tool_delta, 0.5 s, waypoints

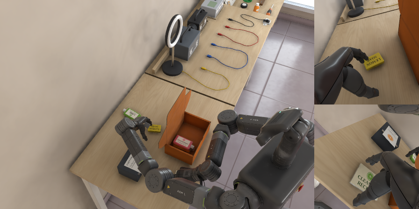R 99 1302 540, -1 100 1, -96 -1 27, 96, tips 15 -11 123, 24 103 125, 6 104 125, -10 40 66, -21 39 60. L -71 1287 841, 34 94 -5, -16 0 -99, 80, tips 15 1 125, 24 -94 125, 7 -94 126, -10 -40 66, -22 -39 59. Base. Camera 1347, -1 78 62, 100 1 0

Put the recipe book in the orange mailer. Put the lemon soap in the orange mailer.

R498501501500500500500t500501500i500501500m500500500l500500500 L499498500500500500501t500500500i500500500m500500500r500500499l500500500 B512501455
